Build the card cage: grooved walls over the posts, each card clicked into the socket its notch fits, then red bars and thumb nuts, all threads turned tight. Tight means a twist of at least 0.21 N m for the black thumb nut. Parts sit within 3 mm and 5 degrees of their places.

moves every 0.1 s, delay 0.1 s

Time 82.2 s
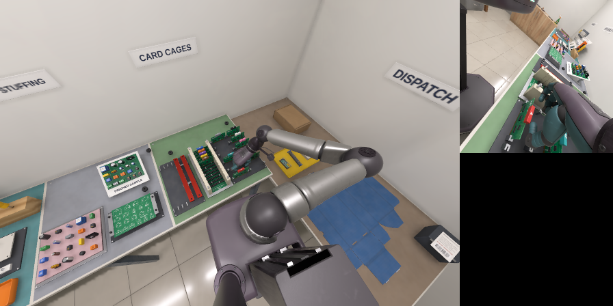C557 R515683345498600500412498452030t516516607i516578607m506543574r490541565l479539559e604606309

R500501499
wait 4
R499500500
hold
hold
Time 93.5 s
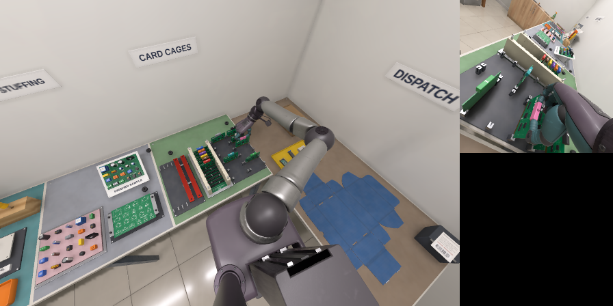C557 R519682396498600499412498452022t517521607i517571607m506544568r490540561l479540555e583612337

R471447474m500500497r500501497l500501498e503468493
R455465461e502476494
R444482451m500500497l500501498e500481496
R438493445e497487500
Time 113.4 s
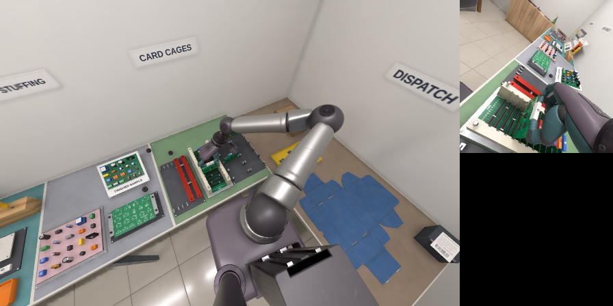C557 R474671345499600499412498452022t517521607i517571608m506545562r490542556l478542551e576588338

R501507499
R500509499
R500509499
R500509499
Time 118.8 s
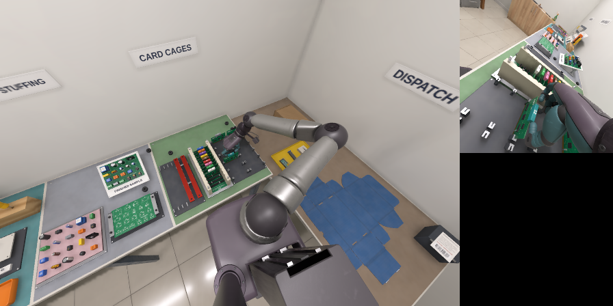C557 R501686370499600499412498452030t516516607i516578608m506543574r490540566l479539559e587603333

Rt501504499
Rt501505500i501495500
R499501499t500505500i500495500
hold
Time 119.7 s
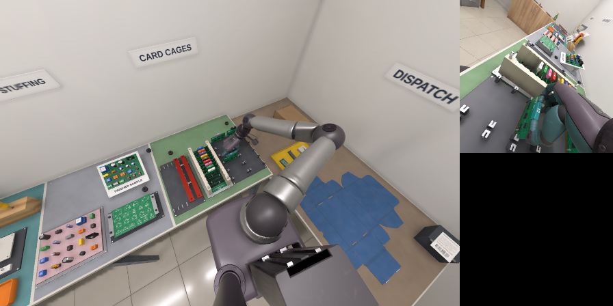C557 R501689370499600499412498452022t516521606i517572607m506543572r490540565l479539558e586605334

R500469499t501507499i501492498m500500497r500500497e504487494
R500449499m500500497r500500497l501501497
R498437496m500500497r500500497
R488438484t500507498m500500497r500500497l500500498
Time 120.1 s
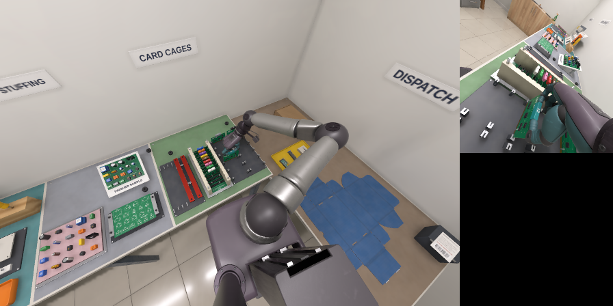C557 R501682370499600499412498452022t517521607i517571607m506543569r490540561l480539556e587602333

R475448468m500500497r500501497l500500498
R462466452
R453483442m500500497l500501498e490478501
R451494439
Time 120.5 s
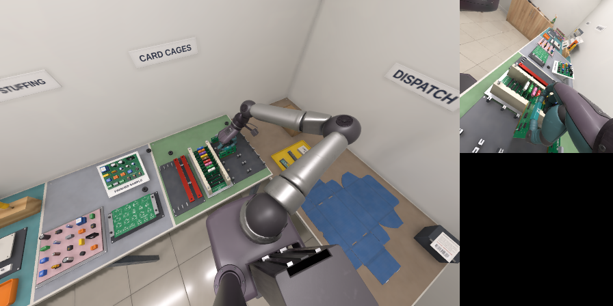C557 R493663360499600499412499452021t517521607i517571608m506543565r491541558l479540553e586588330

R454500442m500501498r499501499l500501499
R465507455
R477515470
R489521484m500501500r500501499l500501499
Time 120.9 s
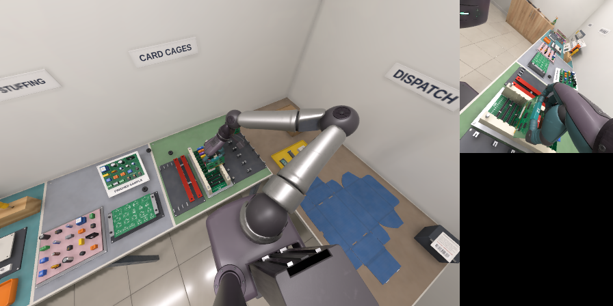C557 R480663344499600499412499452022t517521607i517571608m506544563r490541557l479541552e581583332

R496522493
R499517497
hold
hold
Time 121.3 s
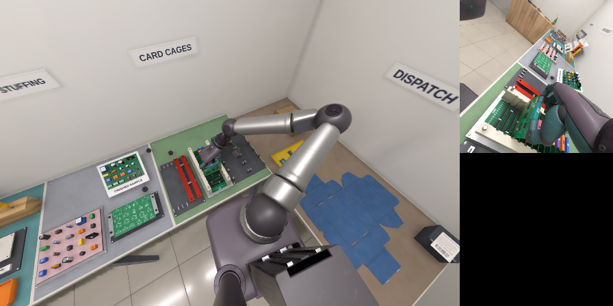C557 R477670340499600499412498452022t517521607i517571608m506545563r490542556l478542551e579585335

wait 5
R500500500
hold
hold
hold
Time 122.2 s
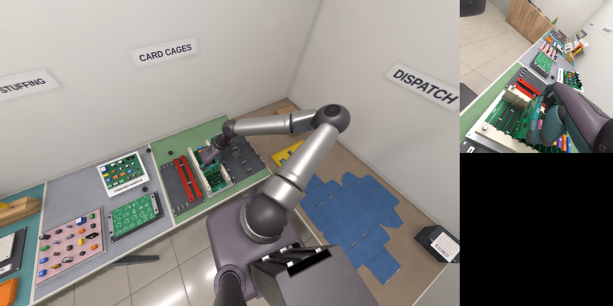C557 R477671341499600499412498452022t517521607i517571608m506545563r490542556l478542551e579586336

R501502498503500500500
R501505497505499500500
R501508497
R500509497
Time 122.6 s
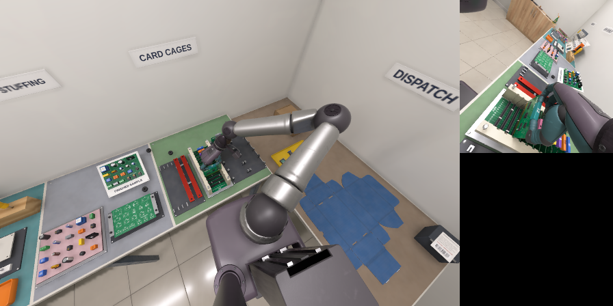C557 R477672340499600502413500452022t517521607i517571608m506545563r490542556l478542551e578585335

R500509499
R500508499
R500506499
hold
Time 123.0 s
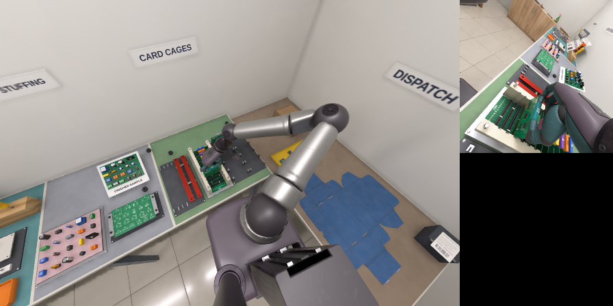C557 R477675340499600503413500451022t517521607i517571608m506545563r490542556l478542551e578585336

hold
hold
hold
R500511499
R500523499e498514508
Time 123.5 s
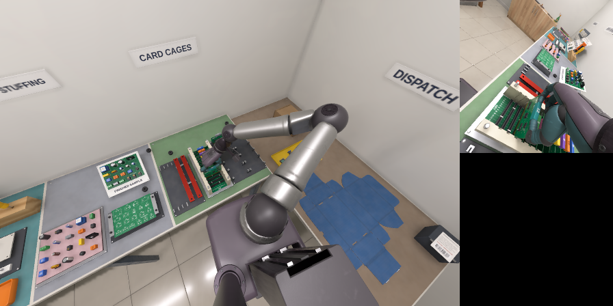C557 R477676340499600503413500451022t517521607i517571608m506545563r490542556l478542551e578586337

R500530499e495519511
R500530499e496517510
R501526499e496514508
R501521499e497512506
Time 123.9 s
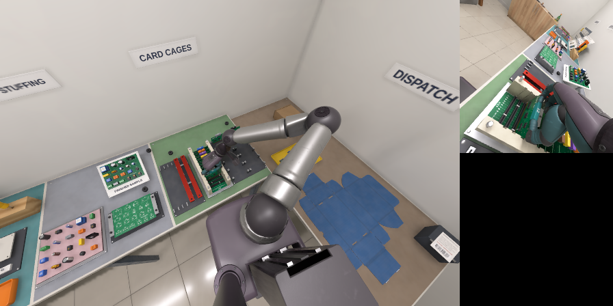C557 R477685340498600503413500451022t517521607i517571608m506545563r490542556l478542551e576591339

R500517499e498510505
R500513499
R500505499
R500498498
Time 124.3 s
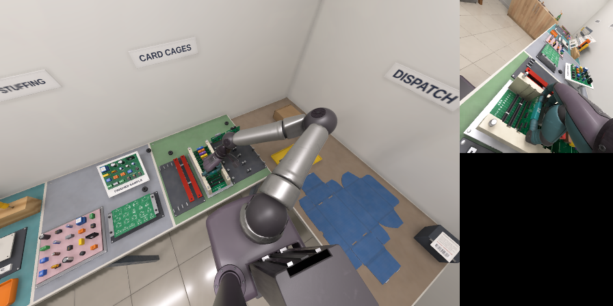C557 R477688341498600503413500451023t517521606i517572606m506545563r490542556l478542551e575594341

R500497498
R500497499
hold
hold
hold
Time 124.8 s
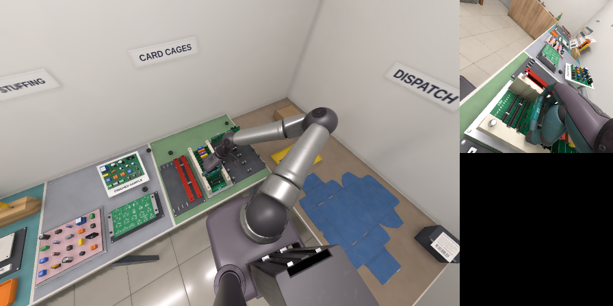C557 R477688340499600503413500451022t517521607i517571608m506545563r490542556l478542551e576593341

hold
R500500499t500504499i501496499
Rt500500499i500499500
R500501499t500498500i500502500
R500500499t499496500i499504500
R500497499t499494501i499507500m500499503r500499502l500499501
R500492500t499495501i499507500m500499506r500497503l501497503
R502481504t500499500m500498507r500499506l501498505
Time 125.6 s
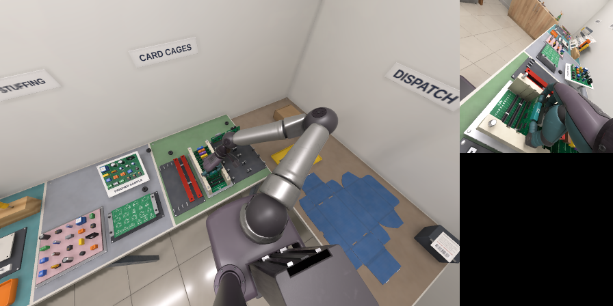C557 R477687340498600503413500451030t516516607i516577608m506544565r490541557l478541551e576593341

R505472511i500501500m500500506r500500504
R511474528i500499500m500500505r500500503l500500502
R517483546499501500500r500500502l500500502
R521492559i500499500m500500502r500500502e509519499
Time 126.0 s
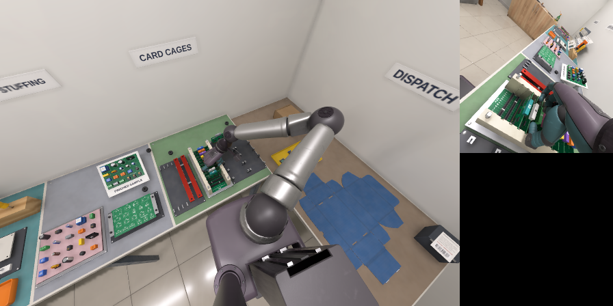C557 R479680346499600503413500451031t516516607i516579608m506544573r490540562l478539556e578590338

R523496565r500500502e505523503
R524498566499500500500r500500502l500500502
R524498566r500500502
R524499566r500500502
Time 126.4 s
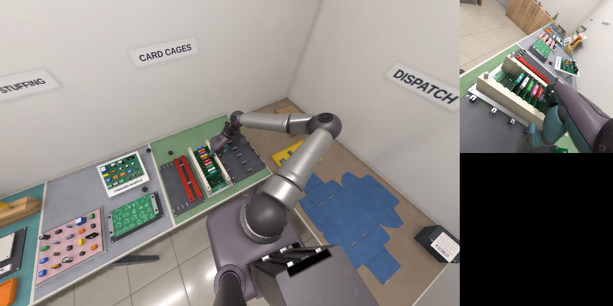C557 R486679367498600502412499452030t516516607i516578608m506544574r490540565l478539558e580597338

R524499567499500500500l501500501
R524499567
R524498567
R524498566e471520522
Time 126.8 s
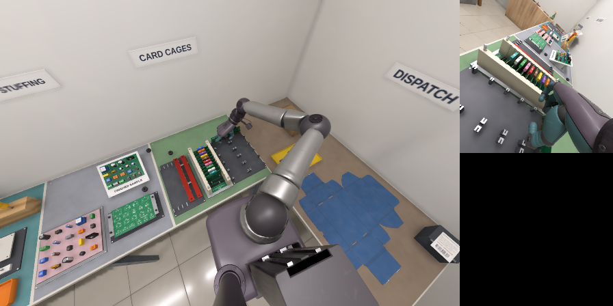C557 R494678389498600500412498452030t516516607i516578608m506544574r490540566l479539559e576602343

R524498566500500499500
R523501565
R522503562
R517512547500500500500
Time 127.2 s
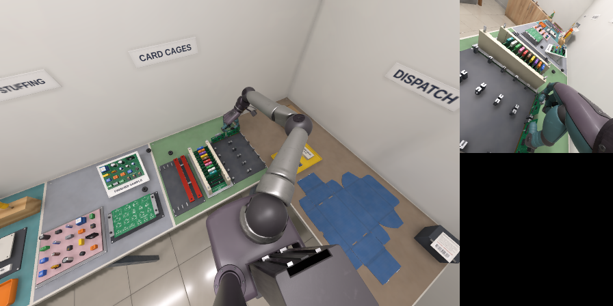C557 R502678411498600499412498452030t516516607i516578608m506544574r490540566l479539559e565608350

R512520530
R506519514
hold
hold
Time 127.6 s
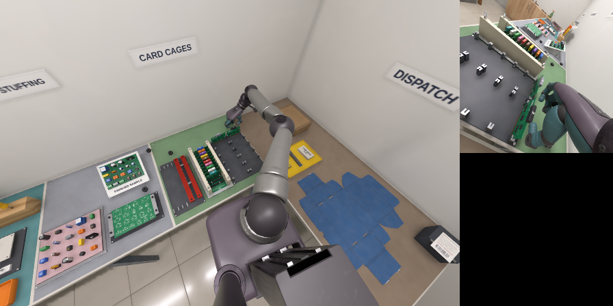C557 R506684421498600499412497452030t516516607i516578608m506544574r490540566l479539559e552616355

hold
hold
R500505499
R499510499
R499513499
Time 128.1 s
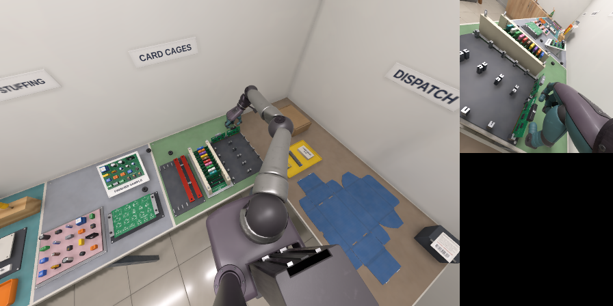C557 R506685422498600499413498452030t516516607i516578608m506544574r490540566l479539559e551617355

R499513499t500504499i500495500
hold
R500505498t501505499i501495500
Rt501504500i501495500
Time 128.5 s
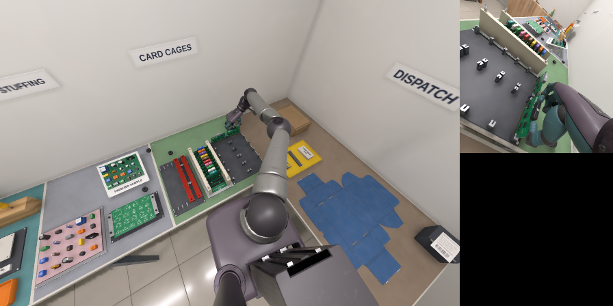C557 R505689422498600499412498452025t516519606i516574608m506544574r490540566l479539559e550619355

hold
Rt500499500i500499500
Rt499502500i500497499m500500499r500500498l500500499
Rt500505499i501494498m500500497r500500497l500500497
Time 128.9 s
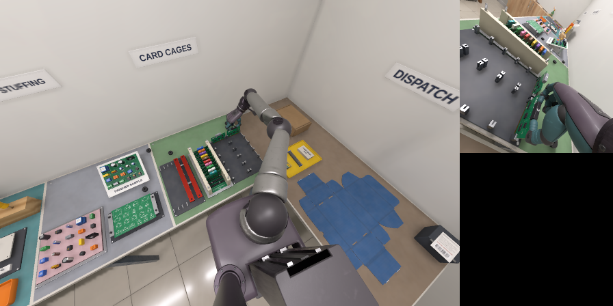C557 R505689422498600499413498452023t517520606i517572608m506544574r490540566l479539559e551619356

R500498499t500506499i501494498
R500486499t501507499i501492498m500500497r500500497l501500497
R500471499m500500497r500500497
R500451499t501508498m500500497r500500497l501501498
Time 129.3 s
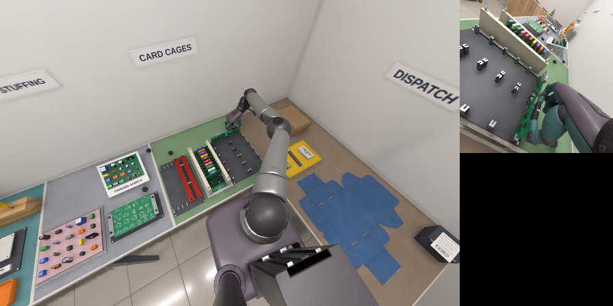C557 R505689421498600499412498452022t516521606i517571607m506544571r490540563l479539556e551618355

R499439496m500500497r500500497l500501498e509470497
R495437483
R490445467t500507498m500500497r500501497l500500498
R485463447
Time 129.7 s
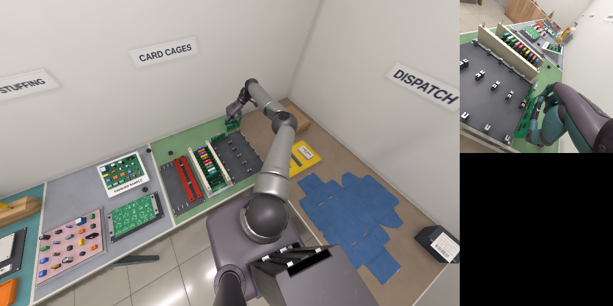C557 R505672420498600500412498452022t517521607i517571608m506544567r490540560l479540554e555609354

R481480432m500500497l500501498
R477493422m500501498r499501498e546478470
R476498418
R475500417
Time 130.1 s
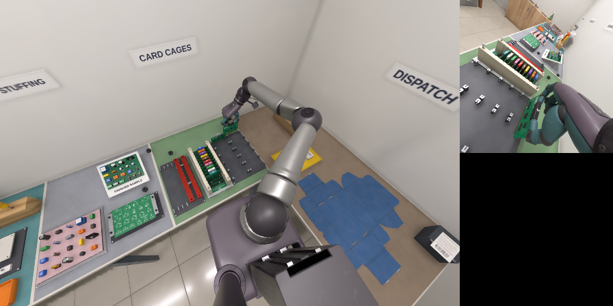C557 R499663402499600500412499452022t517521607i517571608m507544564r490541557l479541552e570598345

R475500418m500501499r500502499l500501499
R475500418e521482477
R475500418e517482479
R475500418e512483482
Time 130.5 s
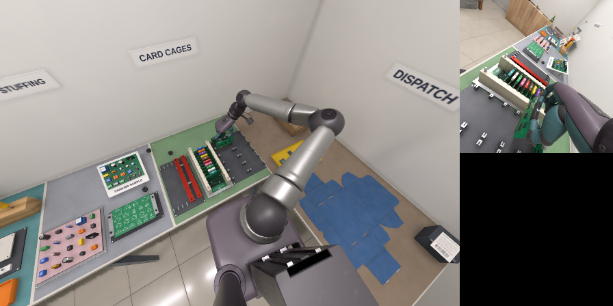C557 R491663376499600500412499452022t517521607i517571608m506545563r490543556l478542551e580591337

R476500419
R478500424
R480501432499500500500
R486508449
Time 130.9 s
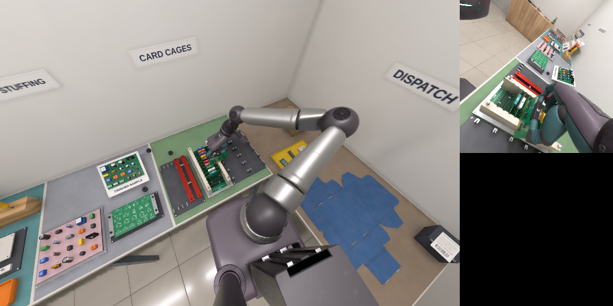C557 R483663350498600500412499452022t517521607i517571608m506546562r490543556l478542550e583584331

R491515467
R496521483
R498522492
R499516497
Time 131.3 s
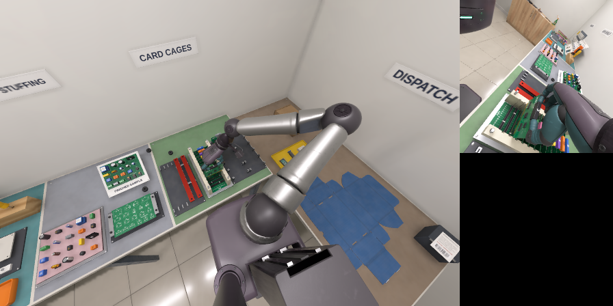C557 R480667337499600499412499452022t517521607i517571608m506546562r490543556l478542550e581581332

hold
hold
hold
hold
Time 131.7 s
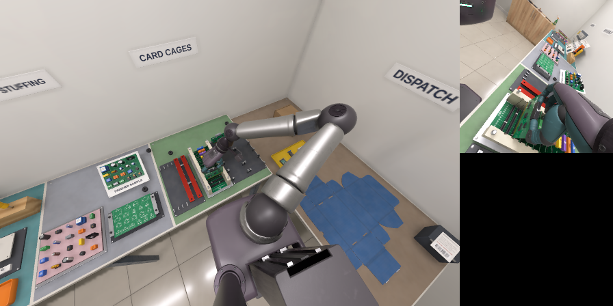C557 R479671336499600499412498452022t517521607i517571608m506546562r490543556l478542550e580583333

R500502498501500500500
R500505498503500500500
R500508498
R500509498
R500509499
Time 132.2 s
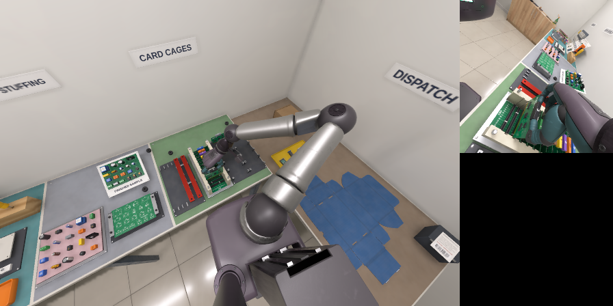C557 R479672336499600501412499452022t517521607i517571608m506546562r490543556l478542550e580583333

R500508499
R500506499
hold
hold
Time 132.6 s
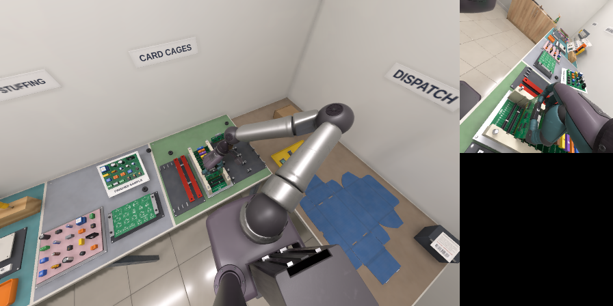C557 R479675336499600502412499452022t517521607i517571608m506546562r490543556l478542550e579584334

hold
R501511499
R501523499e497515509
R500531499e495519512
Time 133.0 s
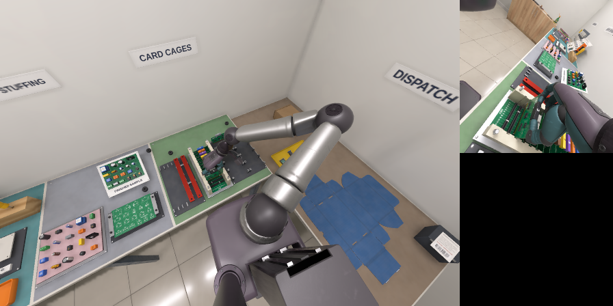C557 R479676336499600502412500452022t517521607i517571608m506546562r490543556l478542550e579584335

R500531499e494519512
R500526499500500499500e493515511
R500521499e496512508
R500516499e497509506
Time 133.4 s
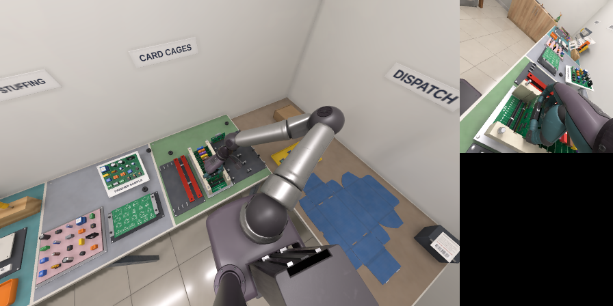C557 R479687336499600501412500452022t516521606i517571608m506546562r490543556l478542550e577591339

R501513499500500500500e498508504
R500505499
R500498498
R500497498
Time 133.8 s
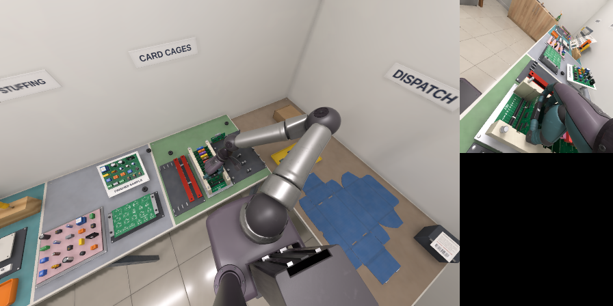C557 R479689336499600501412500452023t516521606i517572606m506546562r490543556l478542550e576592340

hold
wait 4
R500498498
hold
hold
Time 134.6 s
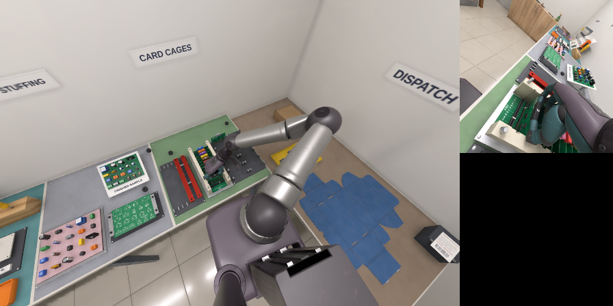C557 R479688336499600501412500452022t516521607i517571608m506546562r490543556l478542550e577591339

R500499499t501504499i501496499
R500500499t500500499i500499500
Rt500498500i500502500
Rt499496500i499504500
R500497499t499495501i499507500m500499503r500499502l500499501
R500492499t499495500i499506499m500498507r500496503l501498505
R500481503t500499500m500498507r500499505l500498504
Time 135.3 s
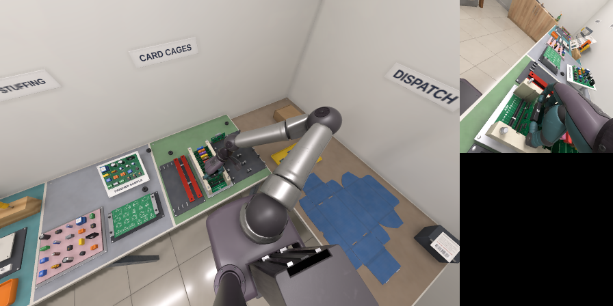C557 R479687336499600501412500452031t515515608i516578608m506544566r490541557l478541552e577591339

R501472510i500501500m500499507r500499504l501498506
R501474528i500499500m500500505r500501505
R501482546r500499505l501500504
R501491560499500500500l500500502
